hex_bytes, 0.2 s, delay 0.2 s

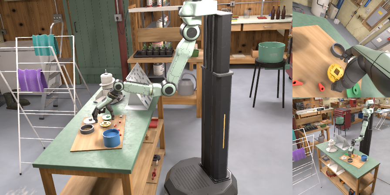R -355 918 1822, 0 100 0, -99 0 -16, 94, tips 19 0 149, 30 113 150, 8 113 150, -13 49 80. Base. Camera 982, -3 39 92, 100 7 0

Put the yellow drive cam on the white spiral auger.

7FA7F787E8017FD7EA3E07FF8438018017D78008017BE800800800800800800800
